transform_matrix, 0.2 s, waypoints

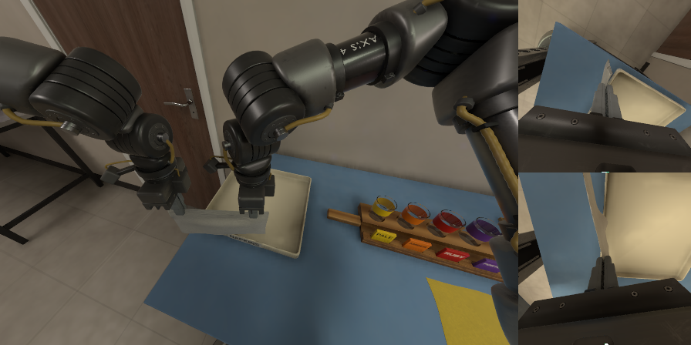R 376 15 988, 1 1 -100, 100 -1 1, 2. L 384 196 990, 0 0 -100, 100 -2 0, 2. Base. Head 0 43. Camera 133 1 1346, 73 0 -68, 0 -100 0
right matrix: 0.009 1.000 0.007 0.376 1.000 -0.009 0.005 0.015 0.005 0.007 -1.000 0.988; gripper: 0.002
left matrix: 0.020 1.000 -0.004 0.384 1.000 -0.020 -0.004 0.196 -0.004 -0.004 -1.000 0.990; gripper: 0.002
base: 0.000 0.000 0.000
head: 0.001 0.750

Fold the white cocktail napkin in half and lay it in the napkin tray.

right matrix: 0.009 1.000 0.007 0.376 1.000 -0.009 0.003 0.014 0.003 0.007 -1.000 0.988; gripper: 0.000
left matrix: 0.020 1.000 -0.003 0.384 1.000 -0.020 -0.002 0.196 -0.002 -0.003 -1.000 0.990; gripper: 0.000
base: 0.000 0.000 -0.078
head: -0.002 0.750
